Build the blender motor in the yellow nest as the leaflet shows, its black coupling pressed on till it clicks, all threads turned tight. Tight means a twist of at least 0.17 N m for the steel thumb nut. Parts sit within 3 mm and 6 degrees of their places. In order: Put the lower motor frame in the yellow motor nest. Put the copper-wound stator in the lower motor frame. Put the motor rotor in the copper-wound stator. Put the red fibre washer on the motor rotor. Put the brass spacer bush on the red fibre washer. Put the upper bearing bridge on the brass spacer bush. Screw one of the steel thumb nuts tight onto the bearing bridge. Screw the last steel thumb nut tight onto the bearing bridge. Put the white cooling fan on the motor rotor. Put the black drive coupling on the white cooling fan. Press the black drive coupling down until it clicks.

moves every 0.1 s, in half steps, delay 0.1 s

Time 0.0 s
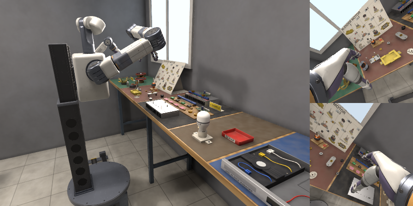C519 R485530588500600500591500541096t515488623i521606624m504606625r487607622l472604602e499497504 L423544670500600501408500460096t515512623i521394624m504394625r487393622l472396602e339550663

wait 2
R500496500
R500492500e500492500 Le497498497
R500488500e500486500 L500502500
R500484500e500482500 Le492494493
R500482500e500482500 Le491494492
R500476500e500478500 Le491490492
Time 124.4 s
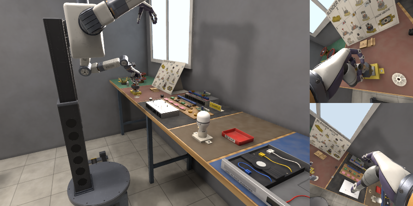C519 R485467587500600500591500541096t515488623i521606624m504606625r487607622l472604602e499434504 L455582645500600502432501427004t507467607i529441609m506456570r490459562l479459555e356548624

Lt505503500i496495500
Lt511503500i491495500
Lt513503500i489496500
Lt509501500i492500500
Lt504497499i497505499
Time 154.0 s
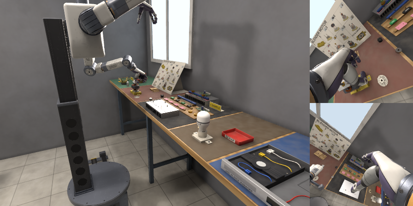C519 R485467587500600500591500541096t515488623i521606624m504606625r487607622l472604602e499434504 L469582624498600509410502457020t517477607i517429608m506457574r490459566l479461559e365548628

L561538409511482502500
L558540412513482503500e580526421
L558542415513482503500e585512452
L550544427511482502500e584500480
L543548442510484501500e571498477
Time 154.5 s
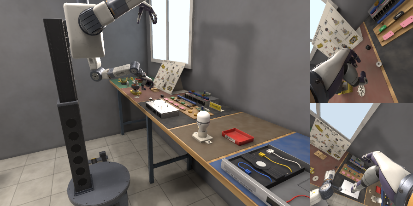C519 R485467587500600500591500541096t515488623i521606624m504606625r487607622l472604602e499434504 L483591603494598518418505443020t517477607i517429608m506457574r490459566l479461559e385557609

L529548461507488501500e546498471
L514546481504494501500
L503534497
hold
hold
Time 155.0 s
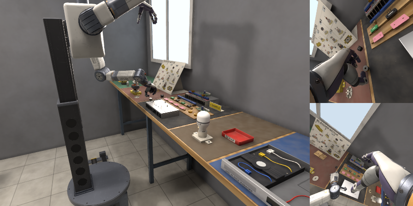C519 R485467587500600500591500541096t515488623i521606624m504606625r487607622l472604602e499434504 L488601596492597523422508438020t517477607i517429608m506457574r490459566l479461559e395557604

hold
hold
L500504500
L499518504502498501500
L498532509500496503500
L496536510
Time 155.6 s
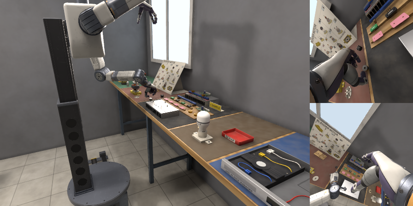C519 R485467588500600500591500541096t515488623i521606624m504606625r487607622l472604602e499434504 L488602597492597523422508438020t517477607i517429608m506457574r490459566l479461559e395557604

L496532507
L496520505
L499508502
hold
hold
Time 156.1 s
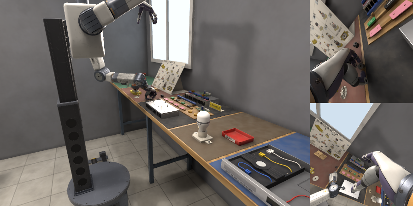C519 R485467588500600500591500541096t515488623i521606624m504606625r487607622l472604602e499434504 L487609598490597522423507437020t517477607i517429608m506457574r490459566l479461559e395557603

hold
Lt501494500i501506500
Lt500491500
Lt500497499i501503499m500500499r500500499
Lt500499500i500504500m500500501r500501500
Lt500494500i500505500m500500501
Lt500495500r500500501
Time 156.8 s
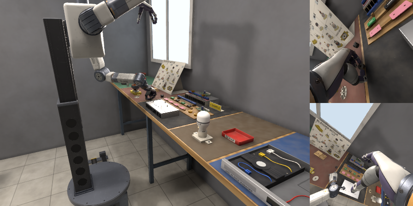C519 R485467588500600500591500541096t515488623i521606624m504606625r487607622l472604602e499434504 L487609598490597522423507437011t517472606i518434607m506457574r490460566l479461559e395557603

Lt500502499i500501499
L500500500502500501500t501500498i501503498m500500499r500499499
Lt501497497i501506497m500500497r500500497l500500498
Lt500494497l501500497
Lt500495498i501505498m500500497r500500497
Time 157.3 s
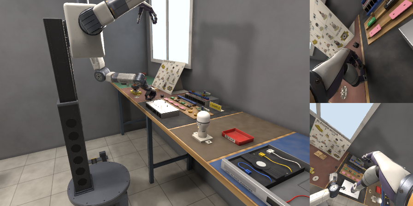C519 R485467588500600500591500541096t515488623i521606624m504606625r487607622l472604602e499434504 L487609598490597523423507437008t518470606i518438607m507457573r490460565l479461559e395557603

Lt500494498i501507497m500500497r500500497l501499497
L499496502m500500497r500500497
L497478503498500499500m500500497r500500497l500500498
L494456510m500500497r500500497l500500498
L481438531496498499500
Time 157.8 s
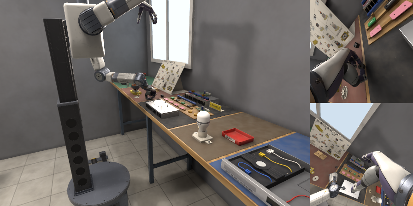C519 R485467588500600500591500541096t515488623i521606624m504606625r487607622l472604602e499434504 L487607598490597523423507437007t518469606i518437607m507457568r490460560l479460554e395557603

L465430555494496498500m500500497r500499498l500499498e462496549
L451428577490494496500
L446430586490496496500
L444434592490496496500m500499498r499499499l500499499
L441438595491496495500
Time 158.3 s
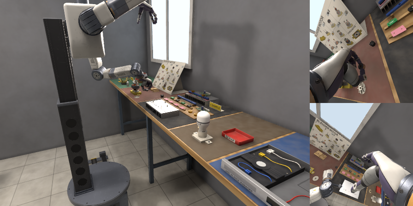C519 R485467588500600500591500541096t515488623i521606624m504606625r487607622l472604602e499434504 L478591612492598517425505434007t518469606i518437607m507457565r490459558l479459552e385556615

L441442597491494495500e434468570
L440444599491494495500m500499499r500499499
L439450600490494496500
L437454602490494496500
L437462602491494498500
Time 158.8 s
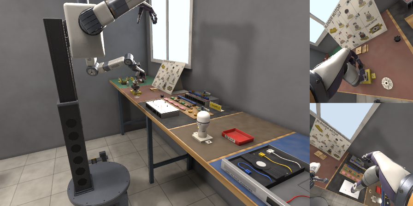C519 R485467588500600500591500541096t515488623i521606624m504606625r487607622l472604602e499434504 L464577635496600508428503431008t518469606i518437607m507455562r490458556l478458551e368548631

L437472599493496496500
L441492592493496496500
L451512577493496496500e434452524
L469534550495496496500
L485544527
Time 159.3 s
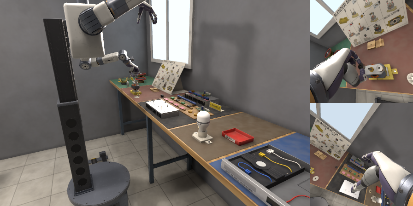C519 R485467588500600500591500541096t515488623i521606624m504606625r487607622l472604602e499434504 L450573657499600501430500428008t518469606i518437607m507455562r490458556l478458551e351535641

L495534506
L500514500500500500500
hold
hold
hold
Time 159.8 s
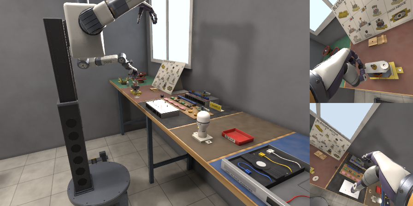C519 R485467587500600500591500541096t515488623i521606624m504606625r487607622l472604602e499434504 L448579661500600500431500428008t518469606i518437607m507455562r490458556l478458551e348535640

L500502500504500501500
L500502500507500501500
L500502500
L498502499
L498508499502500501500
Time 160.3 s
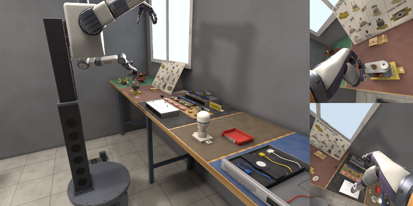C519 R485467588500600500591500541096t515488623i521606624m504606625r487607622l472604602e499434504 L448579661499600503431502428008t518469606i518437607m507455562r490458556l478458551e348535639

L500514500
L502514501
L500512500
L500508500
hold
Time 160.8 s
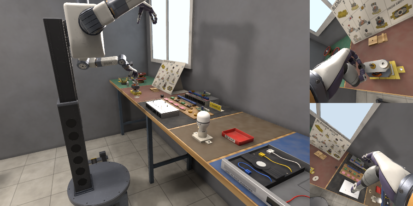C519 R485467588500600500591500541096t515488623i521606624m504606625r487607622l472604602e499434504 L448582661499600504431502428008t518469606i518437607m507455562r490458556l478458551e348536638

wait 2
Lt500493497i501507497m500500501r500500501
Lt500499499i500499499m500500502l500500501
Lt501503500i500495500r500501502l500501502
Lm500500502r500501502
Lm500501502r500501502l501501502
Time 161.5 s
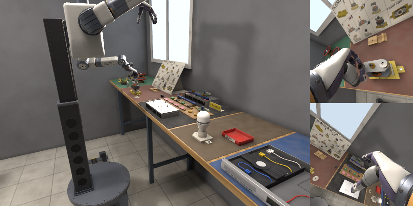C519 R485467588500600500591500541096t515488623i521606624m504606625r487607622l472604602e499434504 L448582661499600504431502428011t518471606i518434607m507455564r490459558l478459552e348536638

Lm500501502r500500502l501500502
Lm500500502r500500502
Lt499498500i500502500
Lt500494499i501507499m500500502r500500501l500500501
Lt500490497i501511497
Lt498490497i501511497r500500501
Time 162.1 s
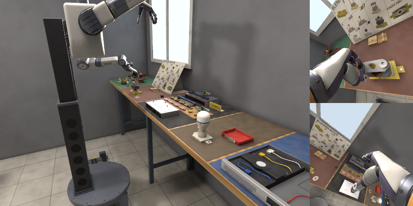C519 R485467588500600500591500541096t515488623i521606624m504606625r487607622l472604602e499434504 L448582661499600504431502428008t518470606i518436607m507456568r490459561l478459555e348536638

hold
Li503509496
Lt498491496
Lt497490496i503510496l501500501
Li503510496
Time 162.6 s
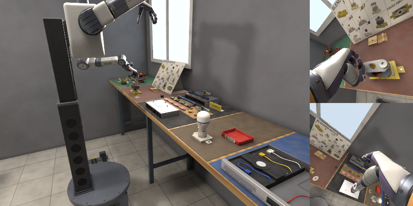C519 R485467588500600500591500541096t515488623i521606624m504606625r487607622l472604602e499434504 L448582661499600504431502428007t515469607i520437608m507456568r490459562l478459555e348536638

Lt498489496m500500501
Lt498488496i501511496
Li500510496
Lt497497499i502502499
Lt497500499i503499499r500500501
